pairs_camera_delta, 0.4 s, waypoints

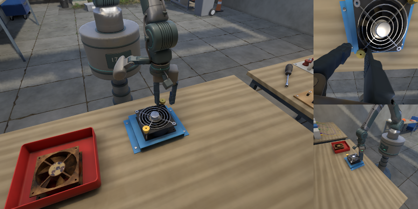R 10 -14 632, -1 73 69, -100 2 -3, 38. Camera 503, 1 -73 -68

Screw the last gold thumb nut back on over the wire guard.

position x=+0 y=+1 z=-1 rotation rx=+0.1 ry=-4.0 rz=-3.7
